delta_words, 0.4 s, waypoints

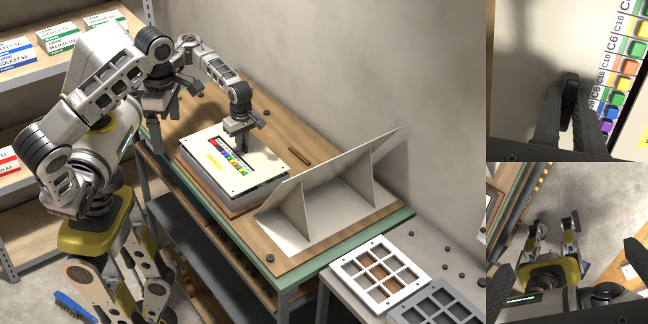R -184 748 969, 0 100 0, -19 0 -98, 110. L -33 1166 1423, 0 100 0, -84 0 -54, 13. Base. Camera 1281, -2 66 76, 100 3 0

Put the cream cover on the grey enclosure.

R right 0 L left 1 down 5 away 2 tipaway 0 close 13 B500500500
